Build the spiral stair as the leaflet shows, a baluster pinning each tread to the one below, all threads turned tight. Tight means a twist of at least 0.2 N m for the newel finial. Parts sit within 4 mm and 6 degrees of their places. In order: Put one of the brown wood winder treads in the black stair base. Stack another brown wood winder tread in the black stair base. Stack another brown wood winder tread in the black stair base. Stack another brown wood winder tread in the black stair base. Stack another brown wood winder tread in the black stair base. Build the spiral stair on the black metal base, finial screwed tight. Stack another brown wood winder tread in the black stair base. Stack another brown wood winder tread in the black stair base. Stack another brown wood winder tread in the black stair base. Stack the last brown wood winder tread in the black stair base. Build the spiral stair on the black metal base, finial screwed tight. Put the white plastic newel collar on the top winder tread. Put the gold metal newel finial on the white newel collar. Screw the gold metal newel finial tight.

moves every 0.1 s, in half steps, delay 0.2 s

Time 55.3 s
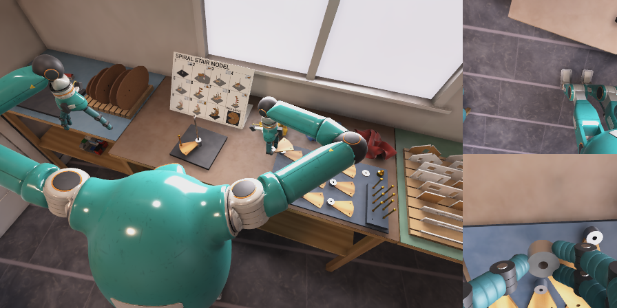C554 R538709407518598497522499598018t500483645i512518646m488518646e580639357 L372663400500600501600500494126t500575645i512426647m488426647e317624351

R440464521500416500500
R442468521498418501500
R440466521500416500500
R440466521500414500500e480488525
R440466523500416500500e479486523
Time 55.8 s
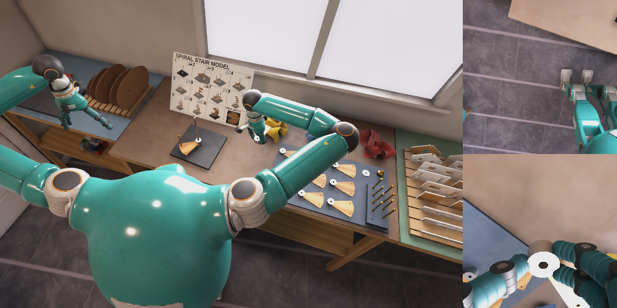C554 R523699413515598510446500584018t500483645i512518646m488518646e576636364 L372663400500600501600500494126t500575645i512426647m488426647e317624351

R442466523500416500500
R442466523500416500500
R442468523500416500500
R440466523500416500500
R440466523500414500500
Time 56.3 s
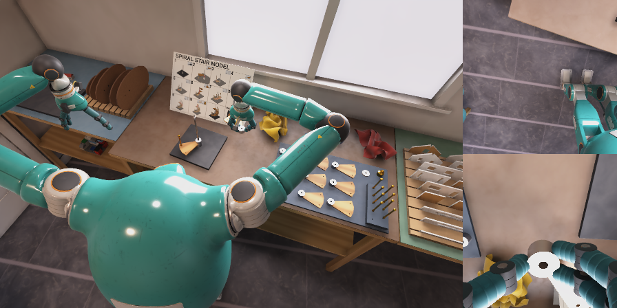C554 R506690419503598518402499521018t500483645i512518646m488518646e570634371 L372663400500600501600500494126t500575645i512426647m488426647e317624351

R440466523500414500500
R440466523500416500500e464494533
R440468523500416500500e460494535
R438474524501414502500e453500540
R437480525501416502500
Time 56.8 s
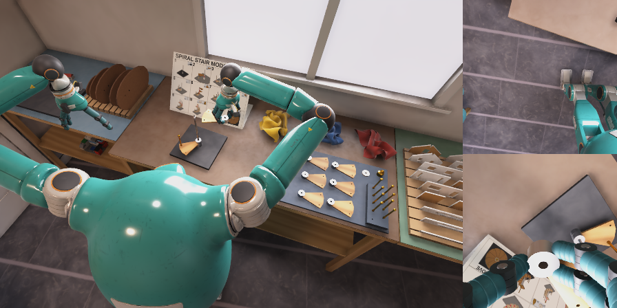C554 R490681426489598514417499445018t500483645i512518646m488518646e562633379 L372663400500600501600500494126t500575645i512426647m488426647e317624351

R435484525500414500500
R435484525502416499500
R433488526502416499500
R433486526502416499500
R435488525500420500500e414494532
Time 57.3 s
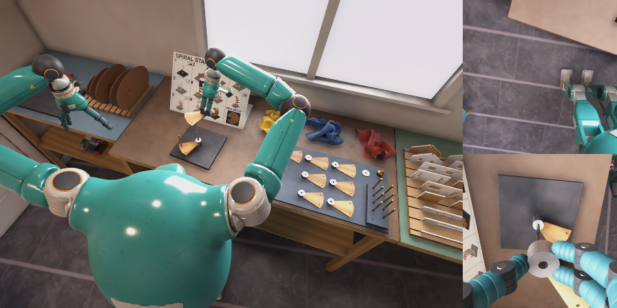C554 R472676432482598502481498402018t500483645i512518646m488518646e546635391 L372663400500600501600500494126t500575645i512426647m488426647e317624351

R442490523500428500500e419490523
R466494513503456501500
R489498504503484501500
hold
R502500499
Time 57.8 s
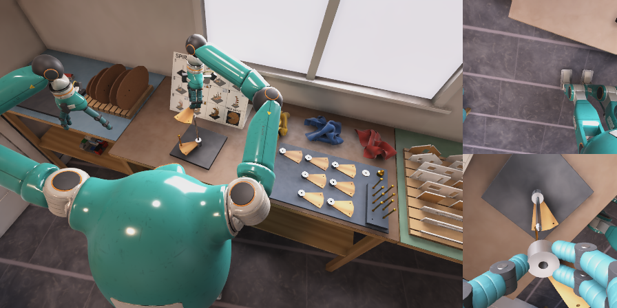C554 R459673437484598492538499407018t500483645i512518646m488518646e526634398 L371663400500600501600500494126t500575645i512426647m488426647e317624351

hold
hold
R498522501499500498500
R496544501497500497500
R496556501
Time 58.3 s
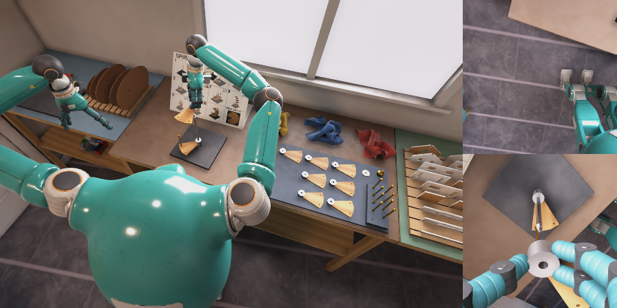C554 R459673437484598492538499408018t500483645i512518646m488518646e526634398 L372663400500600501600500494126t500575645i512426647m488426647e317624351

R496554501
R498548501500502500500
R500534500
R500518500
hold
